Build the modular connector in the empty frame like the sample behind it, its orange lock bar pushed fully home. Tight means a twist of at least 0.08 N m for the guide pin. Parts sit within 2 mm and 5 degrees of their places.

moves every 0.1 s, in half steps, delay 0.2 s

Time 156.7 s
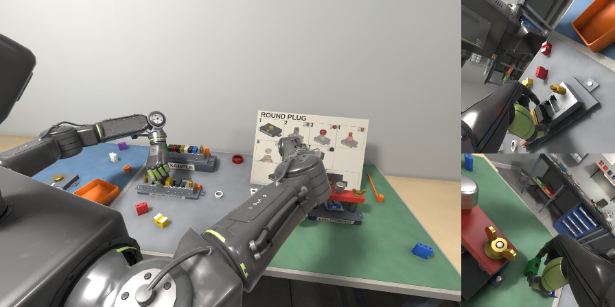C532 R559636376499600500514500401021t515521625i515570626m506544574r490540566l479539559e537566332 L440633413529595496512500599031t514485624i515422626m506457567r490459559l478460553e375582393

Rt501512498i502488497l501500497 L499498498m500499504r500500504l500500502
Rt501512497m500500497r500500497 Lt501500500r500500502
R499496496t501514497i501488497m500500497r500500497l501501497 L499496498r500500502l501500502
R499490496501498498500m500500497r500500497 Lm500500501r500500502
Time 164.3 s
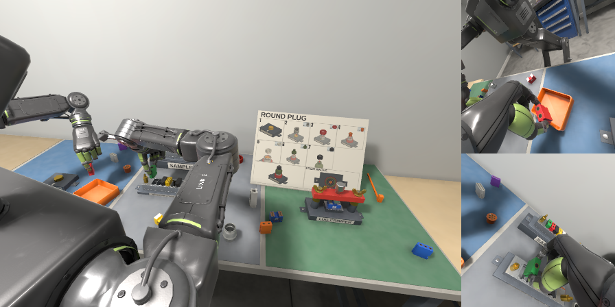C532 R432619415500600500512500599020t515522624i514568625m506545563r490543555l478542551e496565352 L375616412500600500452500588019t515478624i515432626m507455563r490458556l478458551e329560373

R503518495501500502500e502524501
R503522495e502534499
R503520497e496530501
R501518498e498524499
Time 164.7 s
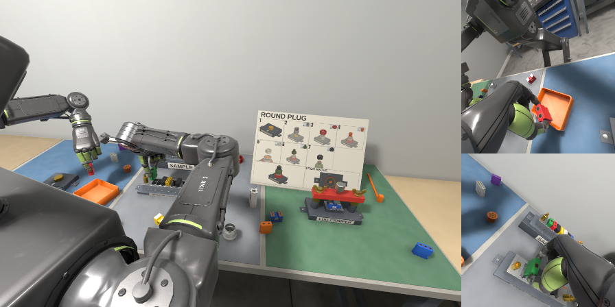C532 R432623415500600500512500599020t515522624i514568625m506545563r490543555l478542551e497569352 L375616412500600500452500588019t515478624i515432626m507455563r490458556l478458551e329560373

R499512498
R501510498
R501514498e498520499
R501514498e494528500
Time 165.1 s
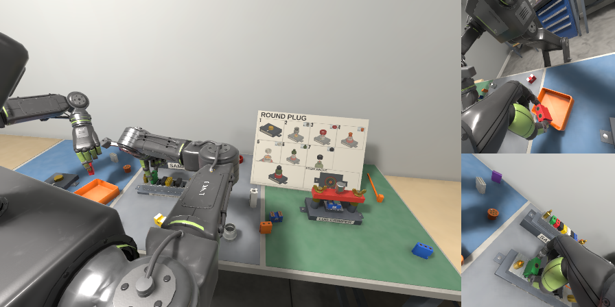C532 R432627415500600500512500599020t515522624i514568625m506545563r490543555l478542551e497573352 L375617412500600500452500588019t515478624i515432626m507455563r490458556l478458551e329559373

R501514496e494524500
R501514498e494516500
R501512498e494512500
R501506498
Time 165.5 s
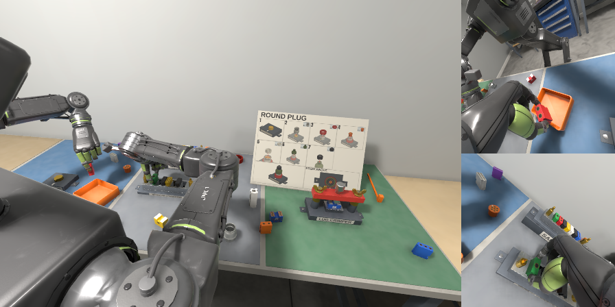C532 R432631415500600500512500599020t514522624i515568625m506545563r490543555l478542551e497578352 L375616412500600500452500588019t515478624i515432626m507455563r490458556l478458551e329560373

hold
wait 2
Rt501507499i501494499
R501496498t500499500i500499500
R501494498t500498500i500502500
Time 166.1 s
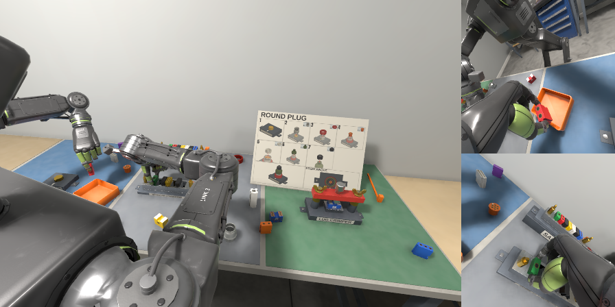C532 R432631415500600500512500599021t515521625i514569626m506545563r490543555l478542551e496578351 L375616412500600500452500588019t515478624i515432626m507455563r490458556l478458551e329560373

Rt500496500i500504500
R501494496t500492500i500510500m500499503r500499502l500499501
R503490495m500500506r500498506l501497503
R508476493502502499500t500497500m500500506r500499504l501498506
R519462488502506499500i501501500m500500506r500497504l500499504
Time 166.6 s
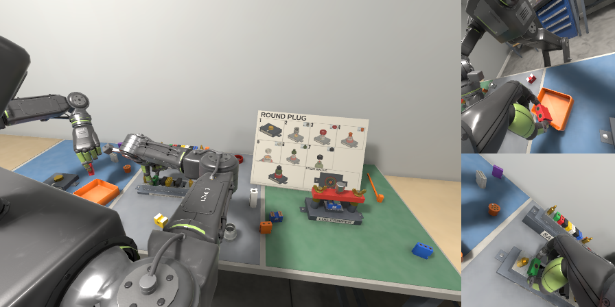C532 R432630415500600500512500599032t514514625i514578626m507544566r490542558l478541552e497578351 L375616412500600500452500588019t515478624i515432626m507455563r490458556l478458551e329560373

R547456471500514500500m500499505r500499505l500500502
R578460453500522500500m500499504l500500502
R595468441500528500500e578482476
R602472437498534501500r500500502e577482472
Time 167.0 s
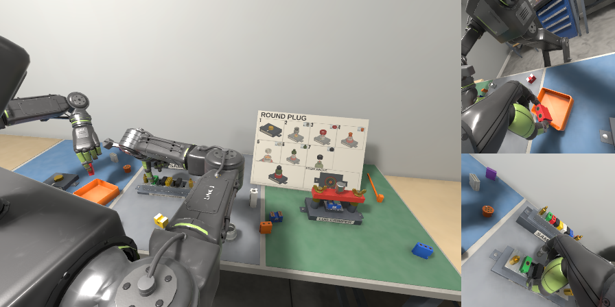C532 R440623411500600501520499598032t514514625i515579626m506544572r490540563l478540556e506574350 L374616412500600500452500588019t515478624i515432626m507455563r490458556l478458551e329560373

R606476436498540501500m500500501l500500502e570486470
R606484436498542499500r500500501
R606480436499544498500e566482463
R606484436500546500500l501499501e564452457 Le503498503
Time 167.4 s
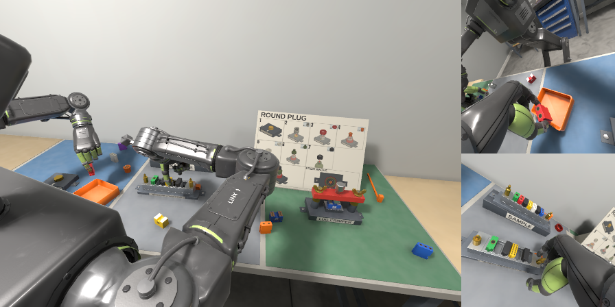C532 R465617396500600501549499587032t514514625i515579626m506543574r490540566l478540559e523572342 L375616412500600500452500588019t515478624i515432626m507455563r490458556l478458551e329560373

R608484435498546499500e559426453
R608480437498546499500e554414446
R607480440498546499500e547424442
R602474445498546501500e541430437
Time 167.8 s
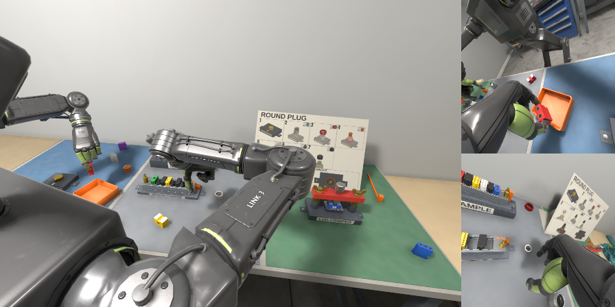C532 R488614382500600501575499566032t514514625i515579626m506543574r490540566l479539560e537558331 L375616412500600500452500588019t515478624i515432626m507455563r490458556l478458551e329560373

R590476451498538501500e532446442
R576478460498528499500e532474448
R558484470498516499500e527490458
R541492477500510500500
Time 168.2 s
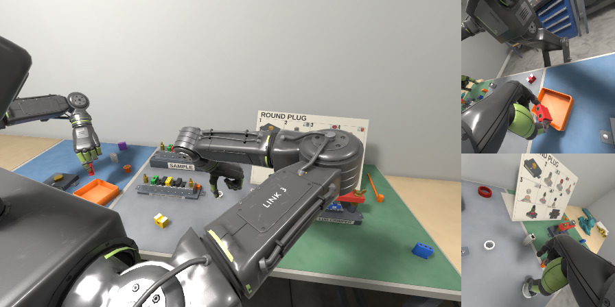C532 R505609373500600501590500544032t514514625i515579626m506543574r490540566l479539560e545547318 L375616412500600500452500588019t515478624i515432626m507455563r490458556l478458551e329560373

R521496487
R506498494
hold
hold
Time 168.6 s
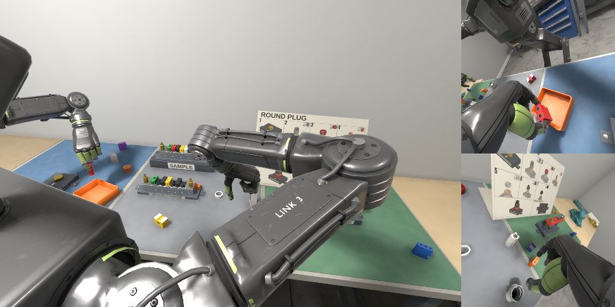C532 R512608369500600501592500538032t514514625i515579626m506543574r490540566l479539560e549547313 L375616412500600500452500588019t515478624i515432626m507455563r490458556l478458551e329560373

B501496504
B502485515
B505471530
B508458544
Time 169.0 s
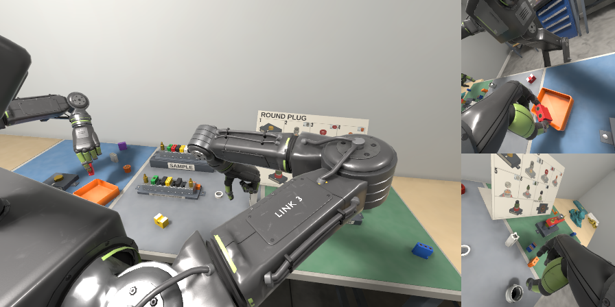C532 R512607370500600500592499540032t514514625i515579626m506543574r490540566l479539560e551547315 L374617411500600500451500587019t515478624i515432626m507455563r490458556l478458551e330560371

B509450552
B510447554
B509451550
B507460542
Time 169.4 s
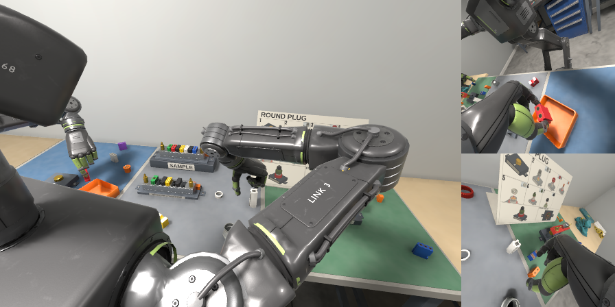C532 R520608377500600501586500551032t514514625i515579626m506543574r490540566l479539560e566547329 L378616399500600500440500580019t515478624i515432626m507455563r490458556l478458551e339560352

R490496501499500498500 B505473528
R489494497 B502488512
hold
hold
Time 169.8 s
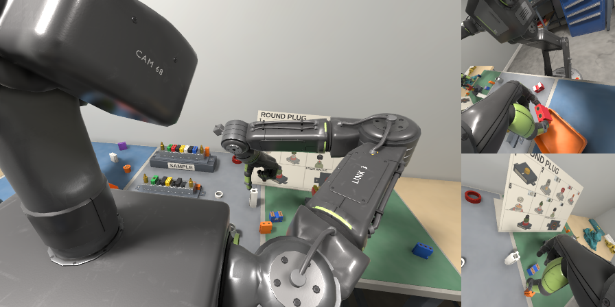C532 R525608384500600500580500561032t514514625i515579626m506543574r490540566l479539560e573547340 L381616390499600500431500573019t515478624i515432626m507455563r490458556l478458551e346560341

hold
hold
hold
hold
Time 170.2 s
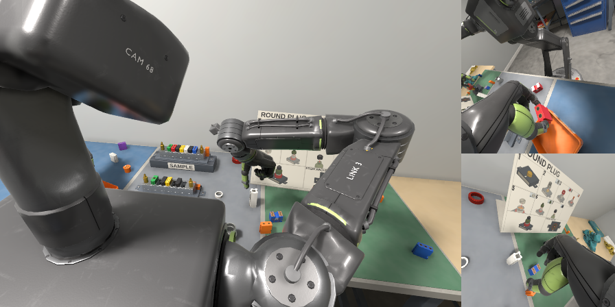C532 R523607383500600500580499561032t514514625i515579626m506543574r490540566l479539560e573547339 L379617390500600500432500573019t515478624i515432626m507455563r490458556l478458551e345560341

hold
hold
R524500489500504500500 L519490500500486500500
R555502481500508500500 L542484502500470500500
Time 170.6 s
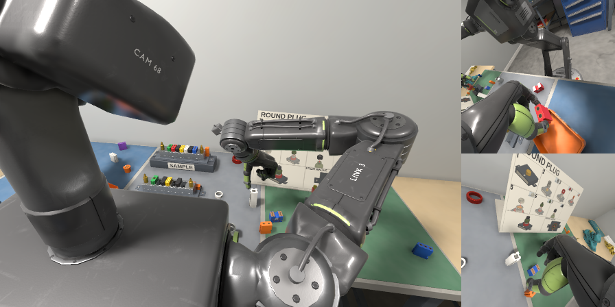C532 R524608383500600500580500560032t514514625i515579626m506543574r490540566l479539560e573547339 L380616390500600500432500573019t515478624i515432626m507455563r490458556l478458551e345560341

R584506472500516500500 L563482500500456500500
R602510464500524500500 L575484500502444499500
R613512459500530500500e559520421 L576488502502434499500
R615512458502536499500e551520420 L572490503499428498500
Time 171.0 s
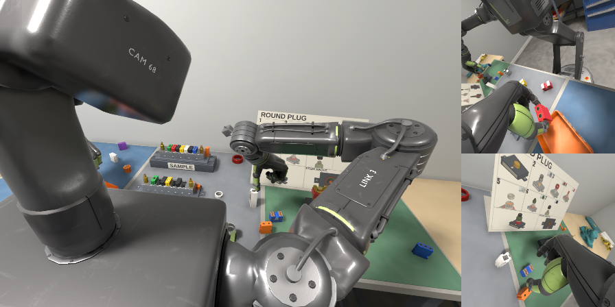C532 R540609378500600500586500550032t514514625i515579626m506543574r490540566l479539560e584551328 L392614391499600500412500548019t515478624i515432626m507455563r490458556l478458551e344560339

R617512458502540499500e546526417 L568492504499426498500t502487498r500499500
R615510460499540498500e540528419 L565496507502428499500
R618508462499540498500e529526424 L562496512502426499500
R619508464499540498500 L559498515502426499500e501484498
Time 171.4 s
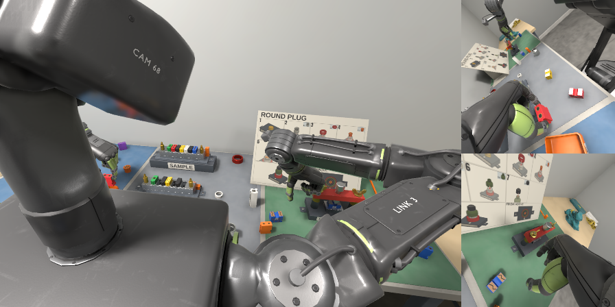C532 R566612369500600501597500524032t514514625i515579626m506543574r490540566l479539560e594556309 L407613393499600499400499496019t516478625i515432626m507455563r490457556l478458551e341560334

R615508465500538500500 L554500519502430499500e506476506
R611508466500536500500 L551500524501432498500
R607508467499536498500 L549502529501432498500
R607510467499534498500 L545504532502432499500e533478544
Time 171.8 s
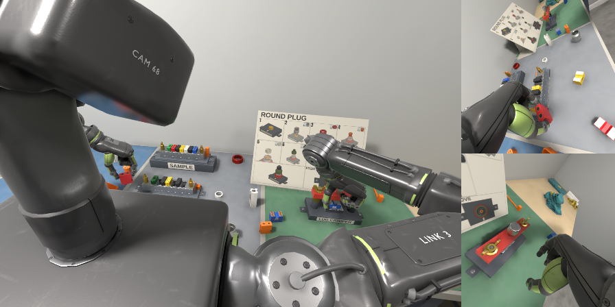C532 R591615361499600500600501495032t514514625i515579626m506543574r490540566l479539560e598562294 L419613398500600499416499445019t516478625i515432626m507455563r490457556l478458551e343555336

R609510466499534498500 L543504539502432499500e542486556
R613512465501534498500 L541508546501432498500e553486563
R613514465502532499500 L534514548501438498500e559488563
R613518465500528500500 L526520544502446499500e559490557
